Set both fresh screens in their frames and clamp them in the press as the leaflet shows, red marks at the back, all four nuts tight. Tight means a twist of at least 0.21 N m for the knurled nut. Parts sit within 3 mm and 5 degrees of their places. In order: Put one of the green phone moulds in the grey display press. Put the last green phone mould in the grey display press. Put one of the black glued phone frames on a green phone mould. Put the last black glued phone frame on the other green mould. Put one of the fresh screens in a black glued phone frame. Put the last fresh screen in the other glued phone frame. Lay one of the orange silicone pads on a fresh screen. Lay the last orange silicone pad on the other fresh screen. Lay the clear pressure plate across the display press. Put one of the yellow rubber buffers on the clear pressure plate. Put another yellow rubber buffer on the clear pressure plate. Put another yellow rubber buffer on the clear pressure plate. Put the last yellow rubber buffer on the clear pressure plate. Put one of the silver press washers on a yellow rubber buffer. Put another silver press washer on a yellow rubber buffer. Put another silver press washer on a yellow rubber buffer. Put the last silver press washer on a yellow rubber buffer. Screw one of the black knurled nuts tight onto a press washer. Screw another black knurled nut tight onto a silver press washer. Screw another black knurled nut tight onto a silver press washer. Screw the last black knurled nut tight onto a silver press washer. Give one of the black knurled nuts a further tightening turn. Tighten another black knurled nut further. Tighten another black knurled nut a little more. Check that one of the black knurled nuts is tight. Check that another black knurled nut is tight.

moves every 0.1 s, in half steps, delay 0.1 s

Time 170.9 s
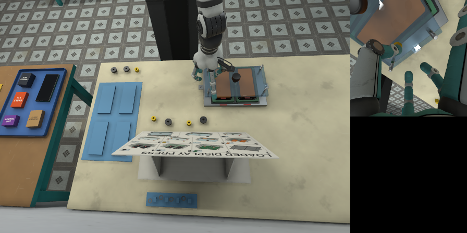C566 R516662374500600500401500512050t500467646i611464631m519526646r481527646l390465632e497513424

R522486507
R526490506
R524496507
R516500505
R508500502
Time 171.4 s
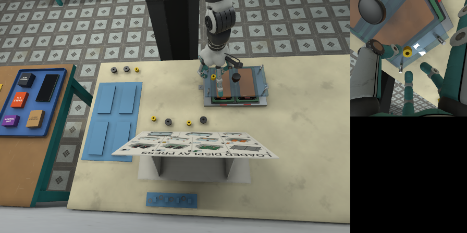C566 R523661375500600500401500512050t500467646i611464631m519526646r481527646l390465632e499512426

R504500503
hold
hold
hold
R496510500500486500500
R495522498500474500500
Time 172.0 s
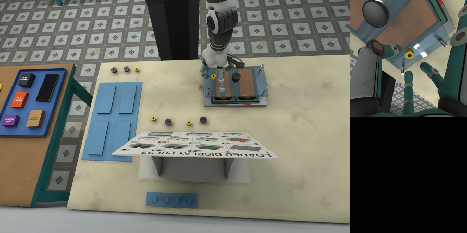C566 R523661375500600500401500511050t500467646i611464631m519526646r481527646l390465632e500513425

R497524499500476500500
R497520499500482500500
R498514501
R498510501
R498506501
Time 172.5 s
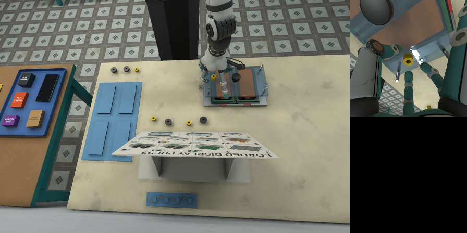C566 R523668375500600500400500494050t500467646i611464631m519526646r481527646l390465632e502516421

hold
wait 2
Rt500503500i501499498m498497500r501498500l497499497
Rt500506500m496494500r503495500
Rt500509500m494492500r505492500
Rt500510500m493491500r506491500
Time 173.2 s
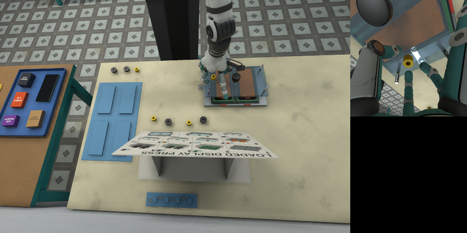C566 R523668375500600500400500494042t500471646i609464632m517523647r482524646l390464632e502517421

Rt500511500m493491500r507491500
Rt500511500m494491500r507491500
Rt500504500m497495499r503496500
Rt500504500m497496499r503496500
Rt500502499r501499499
